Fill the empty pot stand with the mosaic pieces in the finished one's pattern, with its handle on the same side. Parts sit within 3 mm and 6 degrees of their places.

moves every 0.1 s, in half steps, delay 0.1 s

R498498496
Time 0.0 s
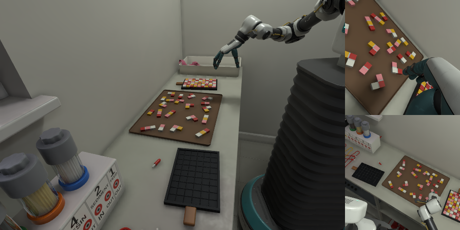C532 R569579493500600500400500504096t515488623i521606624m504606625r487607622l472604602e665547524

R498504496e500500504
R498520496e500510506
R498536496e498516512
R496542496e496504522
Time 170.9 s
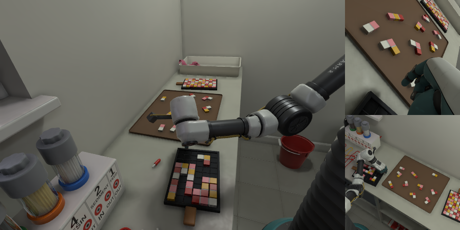C532 R507612387510600501504498600039t515509624i515583626m506543574r490540566l478539559e581575362

R531490602500486490500
R533492604500486490500
R537496601500486490500
R538500599502486489500
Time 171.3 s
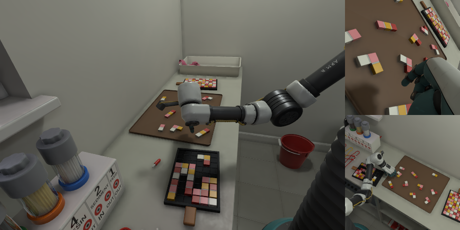C532 R513611409516599502494499600039t515509624i515583626m506543574r490540566l478539559e585579378

R540504599502486489500
R542506597502486489500
R544508598501486492500
R546510596501486492500
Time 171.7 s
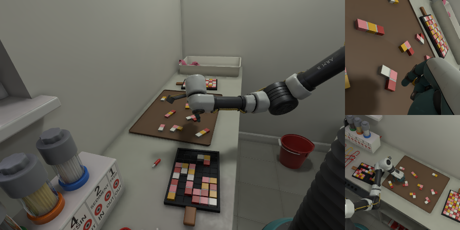C532 R521612429523597505484498599039t515509624i515583626m506543574r490540566l478539559e593580396

R548510596503486491500
R547512592503486491500
R541510578503488493500
R535508563503492493500
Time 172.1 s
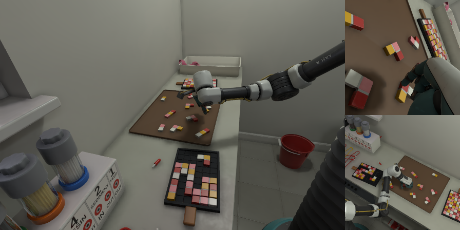C532 R530615448528595509474499597039t515509624i515583626m506543574r490540566l478539559e603576414

R525504541501494496500
R516502524
R508498511
hold
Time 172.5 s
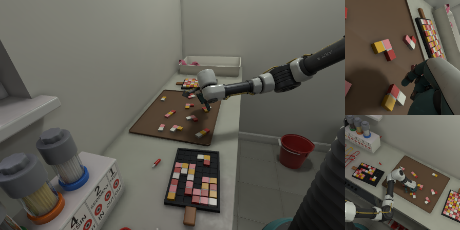C532 R535617456530595511471499596039t515509624i515583626m506543574r490540566l478539559e609572423

hold
hold
R505502507
R511508516502502500500
R511512518502504500500
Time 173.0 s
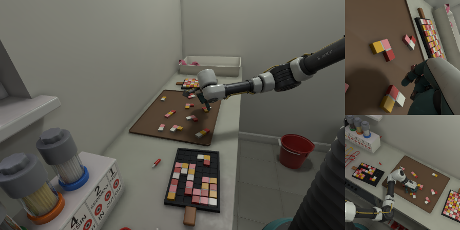C532 R535617458530595511471499596039t515509624i515583626m506543574r490540566l478539559e609571423

R508512513
R505512505
R502514500
R502516498
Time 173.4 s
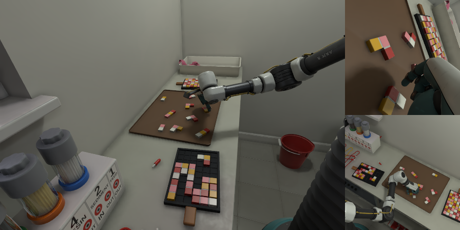C532 R537621460531595511472498596039t515509624i515583626m506543574r490540566l478539559e610571424

R502514498
R502508500500500500500
R502504500
hold
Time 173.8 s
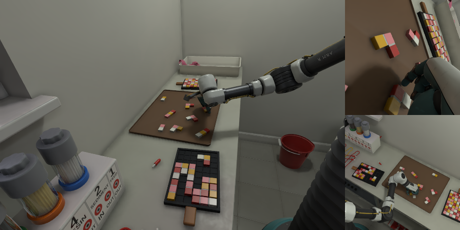C532 R537624460531595511472498596039t515509624i515583626m506543574r490540566l478539559e610573422

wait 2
Rt500505500i500495500
hold
Rt500505500
Rt500504500i500495500
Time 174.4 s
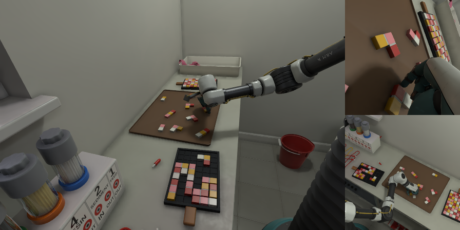C532 R537624460531595511472498596034t515513624i515580626m506543574r490540566l478539559e610573422

Rt500504500i500495500
Ri500494500
Rt500499500i500499500
Rt501504500i501495499
Rt501509499i501491498m500500498r500500498l501500498
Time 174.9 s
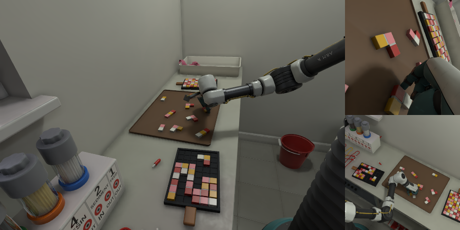C532 R537624460531595511472498596029t514515624i515575626m507543574r490540566l478539559e610573422

Rt501513498i501489498m500500497r500500497
R500490498m500500497l501500497
R500480498t501513498i501489498m500500497r500500497
R501470496i501488498m500500497r500500497l501500498
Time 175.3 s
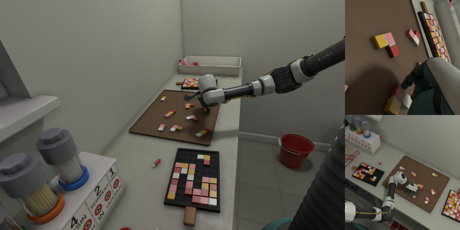C532 R537623460531595511472498596026t515517624i515574625m507543571r490540563l479539556e610573422

R503464495500498500500m500500497l500500498
R500464488500492500500m500500497r500500497l500500498
R500472478500484500500
R499480466500476500500m500500497r500501497l500501498
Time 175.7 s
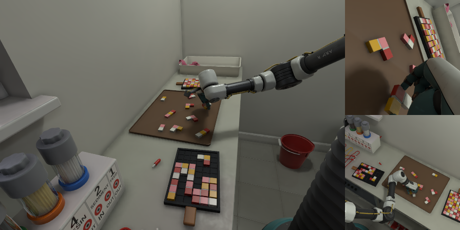C532 R536617459530595512469498595026t515517624i515574625m507543567r490540560l479539554e611570425

R499484454500466500500
R497486446500460498500
R499488441500458498500m500501498r500501498l500501499
R497488442500458500500
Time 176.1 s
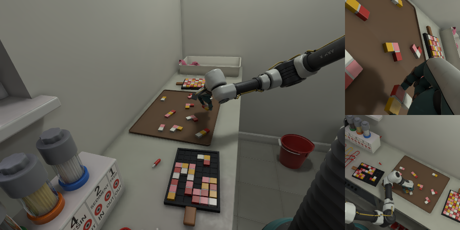C532 R536615450527594519447498585026t515517624i515574625m507543565r490541558l479540552e616569428

R497488442500460500500
R497488444500460500500t500512498m500501499r499502499l500501499
R499488443500458500500
R499488443500458500500
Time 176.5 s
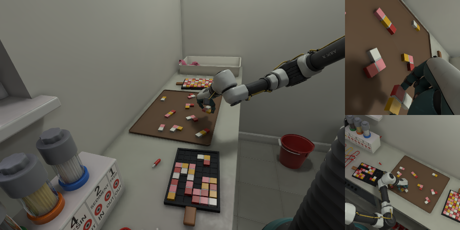C532 R535613438520594527423498564027t515517624i515574625m507545563r490543556l478542551e623569431

R497490442498458500500
R497492442498460500500
R497492444500458500500
R497492444500458500500
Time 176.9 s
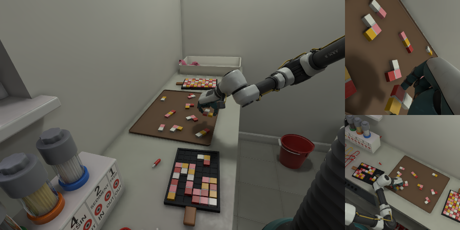C532 R534612428512594531410498543027t515517624i515574625m507545563r490543556l478542551e626568432

R497494444500458500500
R497494444500460500500
R499496443500460500500
R499496443500460500500
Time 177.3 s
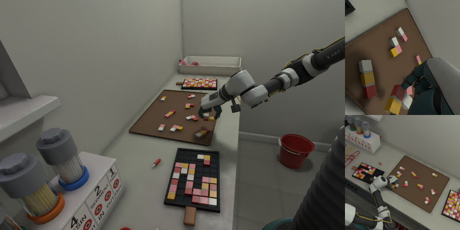C532 R533611417503594534401498515027t515517624i515574625m507545563r490543556l478542551e629569431

R497498444498458500500
R497498444498458500500
R497498444500458500500
R497500444500458500500
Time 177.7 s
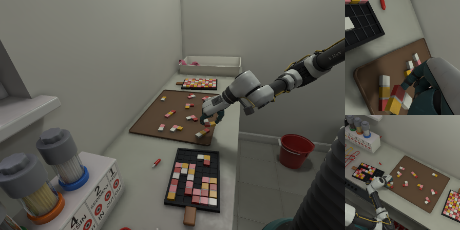C532 R533611407493594533401498486027t515517624i515574625m507545563r490543556l478542551e631571431

R497500444500458500500
R497502444500460500500
R497502444500460500500
R497502444500458500500
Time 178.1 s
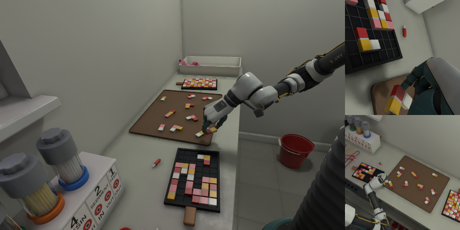C532 R532611396484594530409498459027t515517624i515574625m507545563r490543556l478542551e632574427

R497504446500458500500
R497504446498458500500
R497506446500458500500
R497506446500458500500
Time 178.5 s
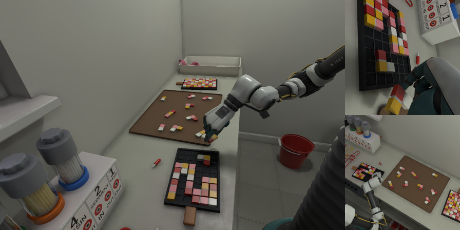C532 R531613385476594524425498434027t515517624i515574625m507545563r490543556l478542551e631578422

R495506446500458500500
R495506446500458500500
R497506446500458500500
R497508446500458500500
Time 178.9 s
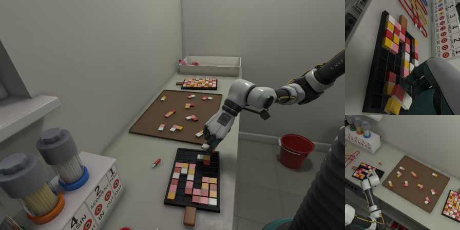C532 R530614374470594517447498415027t515517624i515574625m507545563r490543556l478542551e628583416

R497508446500460500500
R496506452500464500500
R498504460500468500500
R499502470500476500500
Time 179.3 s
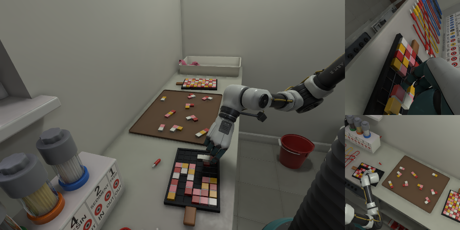C532 R529616364467594508471498404027t515517624i515574625m507545563r490543556l478542551e624587408

R501502480500484498500
R500500488498492500500
R501498494498496500500
hold
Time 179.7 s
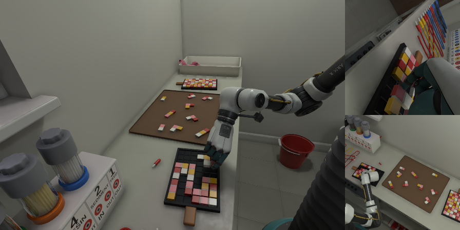C532 R529617360466594504482498402027t515517624i515574625m507545563r490543556l478542551e621588404

hold
R500502498502500500500
R498508498502502500500
R499514496502502500500
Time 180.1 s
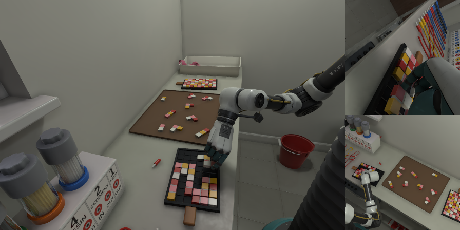C532 R529618360466594505482498402027t515517624i515574625m507545563r490543556l478542551e621588404

R500516498
R502514498
R502512500
R502510498
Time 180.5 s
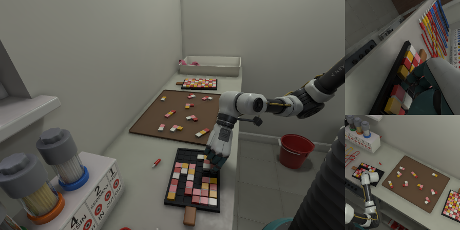C532 R528621360466594505481499402027t515517624i515574625m507545563r490543556l478542551e621590402

R500506498t500509499i502491499
Rt500503500i501497500
Rt500499500i500501500
Rt500497500i499503500
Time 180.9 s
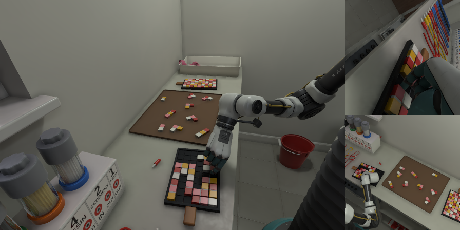C532 R528623360466594505481499402028t515517624i515575626m507545563r490543556l478542551e622590401

Rt500495500i499505500
hold
Rt500498500i500503500m500499503r500498502l500499502
Rm500498507r500499504l500499503
